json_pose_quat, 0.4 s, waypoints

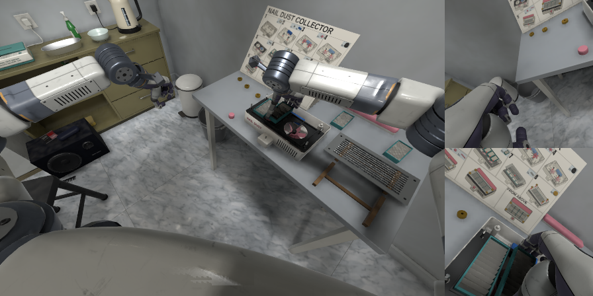R 642 -63 95, 3 3 -100, 82 -57 0, 96, tips 15 -13 123, 21 98 125, 4 99 125, -12 99 121, -28 92 108. L 557 343 104, 0 0 -100, -99 13 0, 11, tips 17 -29 106, 18 -66 108, 7 -43 74, -10 -40 66, -21 -40 59. Base. Head 14 54. Camera 120 19 521, 56 14 -81, 25 -97 0
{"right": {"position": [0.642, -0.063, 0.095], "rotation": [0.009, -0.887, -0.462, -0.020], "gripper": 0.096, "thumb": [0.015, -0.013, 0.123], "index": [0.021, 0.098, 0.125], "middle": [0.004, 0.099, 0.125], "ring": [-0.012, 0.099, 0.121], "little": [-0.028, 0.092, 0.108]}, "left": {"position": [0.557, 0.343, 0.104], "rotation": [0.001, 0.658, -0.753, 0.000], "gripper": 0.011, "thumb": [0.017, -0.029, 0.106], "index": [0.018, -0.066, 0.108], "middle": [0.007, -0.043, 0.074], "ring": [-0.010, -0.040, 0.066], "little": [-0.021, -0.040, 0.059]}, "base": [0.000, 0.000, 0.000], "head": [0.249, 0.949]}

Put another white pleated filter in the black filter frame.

{"right": {"position": [0.641, -0.060, 0.090], "rotation": [0.010, -0.886, -0.463, -0.020], "gripper": 0.082, "thumb": [0.014, 0.004, 0.127], "index": [0.021, 0.089, 0.126], "middle": [0.004, 0.093, 0.126], "ring": [-0.013, 0.098, 0.121], "little": [-0.028, 0.092, 0.109]}, "left": {"position": [0.557, 0.342, 0.104], "rotation": [0.000, 0.660, -0.751, 0.001], "thumb": [0.017, -0.028, 0.106], "index": [0.017, -0.066, 0.107], "middle": [0.006, -0.043, 0.074]}, "head": [0.249, 0.947]}
